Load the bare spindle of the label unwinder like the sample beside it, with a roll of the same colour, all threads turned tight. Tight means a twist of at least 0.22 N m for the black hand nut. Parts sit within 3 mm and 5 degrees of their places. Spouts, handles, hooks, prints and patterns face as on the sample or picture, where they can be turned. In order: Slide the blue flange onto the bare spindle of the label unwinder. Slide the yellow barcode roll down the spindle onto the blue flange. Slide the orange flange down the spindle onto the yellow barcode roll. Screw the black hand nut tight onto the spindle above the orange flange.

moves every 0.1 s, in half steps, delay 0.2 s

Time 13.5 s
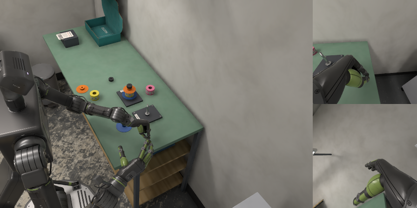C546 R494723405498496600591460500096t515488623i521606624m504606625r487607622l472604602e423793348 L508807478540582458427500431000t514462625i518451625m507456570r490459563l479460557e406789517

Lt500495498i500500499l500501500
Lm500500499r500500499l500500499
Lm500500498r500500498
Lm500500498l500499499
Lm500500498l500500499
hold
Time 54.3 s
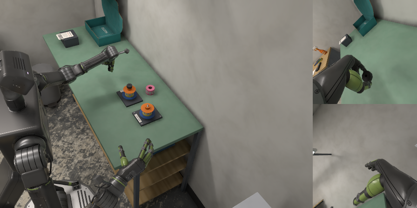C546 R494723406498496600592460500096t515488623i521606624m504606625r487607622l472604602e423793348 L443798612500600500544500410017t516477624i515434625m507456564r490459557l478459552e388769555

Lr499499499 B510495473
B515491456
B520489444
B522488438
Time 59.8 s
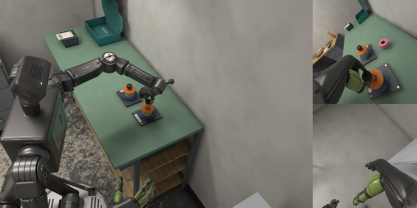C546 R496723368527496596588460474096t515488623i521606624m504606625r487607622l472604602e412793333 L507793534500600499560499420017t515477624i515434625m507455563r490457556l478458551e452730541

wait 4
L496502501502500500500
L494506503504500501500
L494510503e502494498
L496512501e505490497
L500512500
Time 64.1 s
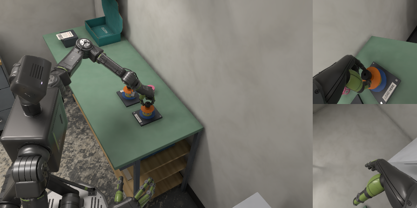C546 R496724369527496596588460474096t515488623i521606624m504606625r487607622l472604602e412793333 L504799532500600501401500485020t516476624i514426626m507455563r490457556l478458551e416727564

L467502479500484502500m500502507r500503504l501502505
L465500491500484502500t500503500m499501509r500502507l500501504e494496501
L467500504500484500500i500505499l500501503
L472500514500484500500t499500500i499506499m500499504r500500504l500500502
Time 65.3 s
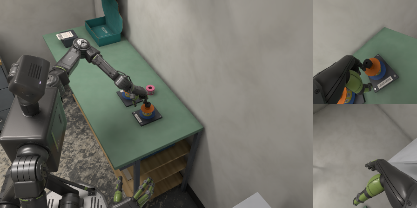C546 R496723368527496596588460474096t515488623i521606624m504606625r487607622l472604602e412793333 L495800534499600500411499454028t515484624i514427625m507457574r490460566l478460559e413727565

L528496486500486500500i501495500
L523498479500486500500i501499500
L518498472500486500500i502502500
L510498469500484500500i501504500
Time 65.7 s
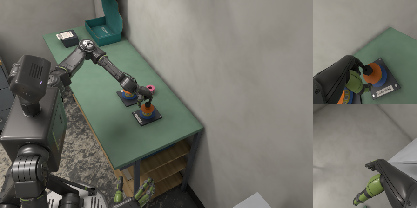C546 R496724368527496596588460474096t515488623i521606624m504606625r487607622l472604602e412793333 L502800533499600500417499444033t515485624i513416625m506457574r490460566l478461559e420727563

L502496470500486500500i501505500e535492483
L494498469500486500500i501507500
L484498471500486500500i501508500
L477498479500486500500i501510500
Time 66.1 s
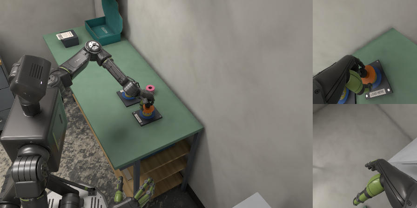C546 R496724368527496596588460474096t515488623i521606624m504606625r487607622l472604602e411793333 L504800527499600500424499436034t515485624i514415625m506457574r490460566l478461559e429726559

L471498490500486500500i500510499
L470500500500484500500i499508499
L472500510500484500500
L475500519500484502500
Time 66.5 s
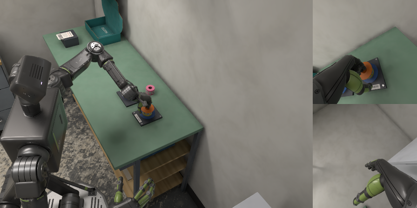C546 R496724368527496596588460474096t515488623i521606624m504606625r487607622l472604602e411793333 L501800523500600500430500428029t515485624i517425625m506457574r490460566l478461559e432726557

L482500526500484502500i498497500
L492500529500484500500i499494501
L502500529500484500500i499492501
L511502526500486500500i499490501
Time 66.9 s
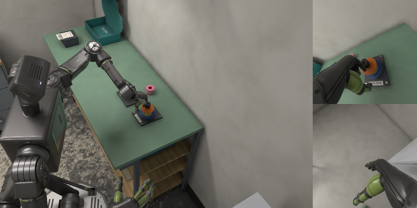C546 R496723368527496596588460474096t515488623i521606624m504606625r487607622l472604602e411793333 L496800526500600499439499421026t515485624i515431624m506457574r490460566l478461559e430726558

L521502521500486500500i499488501
L528500514500486500500i500488501
L534498503500486500500i501491501
L533498493500486500500e538494477
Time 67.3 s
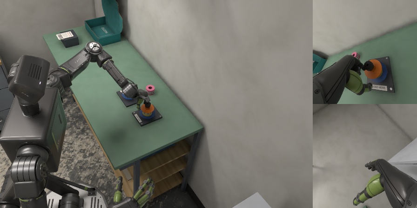C546 R496723368527496596588460474096t515488623i521606624m504606625r487607622l472604602e412793333 L499800531500600500449500414030t515484624i514423625m507457574r490460566l478461559e430727558

L530496484500488500500i502499500e540494473
L525496477498486500500i502503500e538496473
L516498474500486500500i501504500
L508496473500486498500i501507500
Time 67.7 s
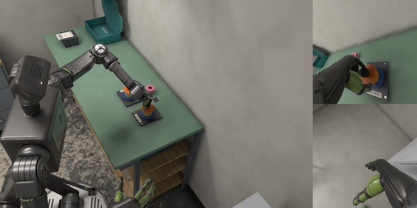C546 R496724368527496596588460474096t515488623i521606624m504606625r487607622l472604602e412793333 L506800530499600500458499409034t515485624i515415626m506457574r490460566l478461559e438726553

L498498471500486500500i500508500
L489498474500486500500i500508499
L481498479500486500500i499509499
L474498486500486500500i498508499
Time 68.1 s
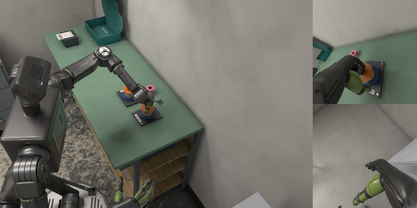C546 R496723368527496596588460474096t515488623i521606624m504606625r487607622l472604602e412794332 L508800524500600500468500405033t515485624i516416626m506457574r490460566l478461559e444726548

L470500498500484502500i498504500
L469502508500484502500
L475500517500484500500i499497500
L483500522498484500500
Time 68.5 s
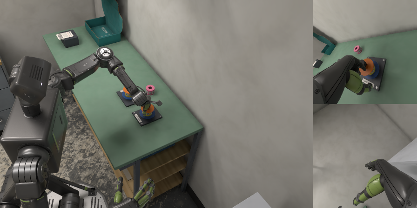C546 R496723368527496596588460474096t515488623i521606624m504606625r487607622l472604602e412794332 L503800521500600500478500402027t515485624i515428625m506457574r490460566l478461559e446727547

L490502525498486500500i499493501
L498502528500486500500i499491501
L508502529500484500500i499489501
L518500529500484500500i500489501
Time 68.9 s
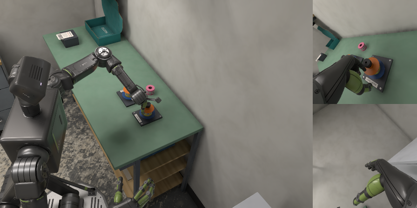C546 R496724368527496596588460474096t515488623i521606624m504606625r487607622l472604602e412794332 L500800525500600499489499401027t515484624i515429625m507457574r490460566l478461559e444728549

L527500522498486500500
L530498514498488500500i501496500
L520496517i502500500
L505496521i502502500
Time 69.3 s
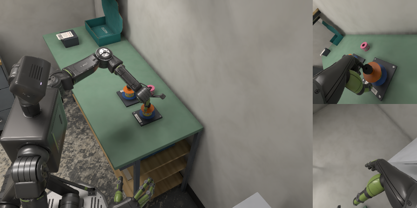C546 R496723368527496596588460474096t515488623i521606624m504606625r487607622l472604602e412794332 L504801530500600499501499400033t515484624i513416626m506457574r490460566l478461559e445729548

L498496518i501504500e495494505
L497496510i500504500e500494500
L499498504i500504500
hold
